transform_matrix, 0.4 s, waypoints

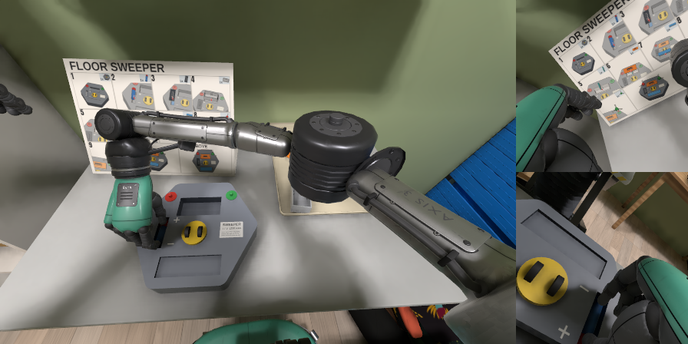R 365 167 54, 0 0 -100, -100 7 0, 22, tips 15 20 124, 15 70 125, 6 43 74, -10 40 66, -21 39 59. L 418 314 285, 0 0 -100, -100 -1 0, 96, tips 15 12 123, 21 -106 124, 4 -106 125, -13 -107 122, -28 -104 102. Base. Head -7 37. Camera 168 -12 448, 65 -9 -75, -12 -99 2
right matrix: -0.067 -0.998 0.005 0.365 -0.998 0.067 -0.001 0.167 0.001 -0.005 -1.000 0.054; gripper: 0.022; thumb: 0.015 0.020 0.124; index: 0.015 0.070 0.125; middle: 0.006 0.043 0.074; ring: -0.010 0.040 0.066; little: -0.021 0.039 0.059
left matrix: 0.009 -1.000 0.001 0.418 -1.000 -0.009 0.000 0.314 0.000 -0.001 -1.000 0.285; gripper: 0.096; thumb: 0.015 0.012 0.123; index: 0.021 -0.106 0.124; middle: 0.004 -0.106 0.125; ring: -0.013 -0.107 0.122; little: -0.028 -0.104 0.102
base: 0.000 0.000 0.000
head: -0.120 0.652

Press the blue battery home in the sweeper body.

right matrix: -0.125 -0.992 0.002 0.372 -0.992 0.125 -0.007 0.147 0.006 -0.003 -1.000 0.099; gripper: 0.030; thumb: 0.015 0.016 0.124; index: 0.015 0.077 0.125; little: -0.021 0.039 0.060
left matrix: 0.009 -1.000 0.000 0.420 -1.000 -0.009 -0.001 0.315 0.001 0.000 -1.000 0.285
